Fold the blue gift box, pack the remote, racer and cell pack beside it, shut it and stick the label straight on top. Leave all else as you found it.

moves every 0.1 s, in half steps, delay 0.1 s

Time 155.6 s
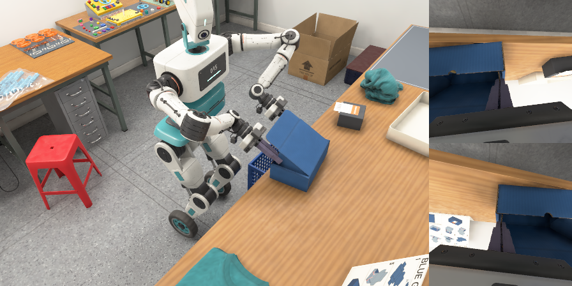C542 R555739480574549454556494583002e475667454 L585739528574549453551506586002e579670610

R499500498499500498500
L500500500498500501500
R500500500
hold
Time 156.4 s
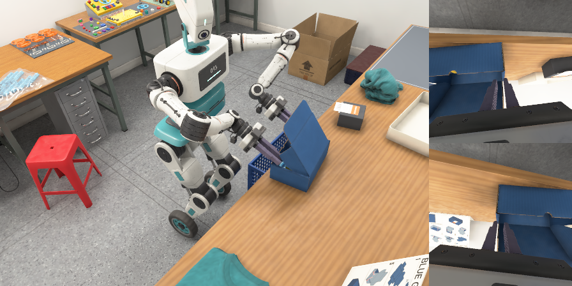C542 R554739480574549454556494583018e474667454 L585739529574549453550506586018e579670610

R446462469509500518522 L505462561513500515532e497452586
R454450455506496521500 L537470558514502521500e488456613
R465432456500488523500 L562480543513504525500e481468619
R476416467494480522500 L581490523512504528500e479478597
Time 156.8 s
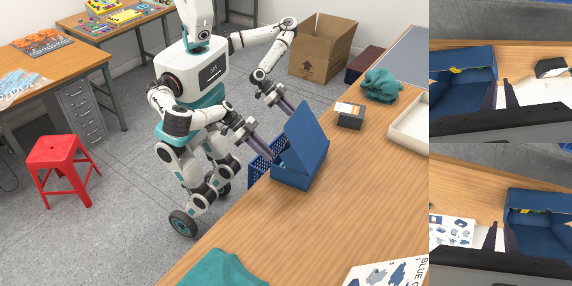C542 R544731478568559457556496583018e458656449 L582731539568559457551504586018e577660627

R483406478490476524500 L591498508511506530500e482484561
R491404484488474524500 L594502495511508532500
R497406490486472525540 L590502489511510530540
R512422505485470527540 L577504470510510528540
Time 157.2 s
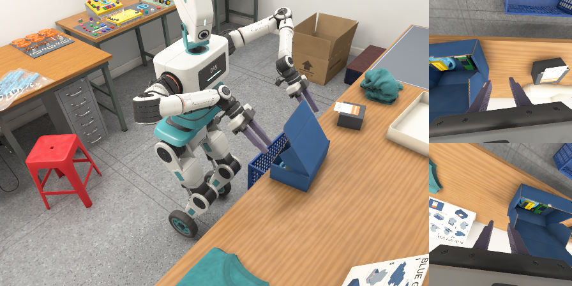C542 R539711471563568464542509590040e439643450 L601730543551576461553508584050e574656641

R530438525485470527540e532448533 L561506450510508528540
R550458546485468527525e565446540 L546510427510506528500
R565470563484468525500e590454548 L532512412509506526500
R573476569484468525500e600464553 L512514407506506523500
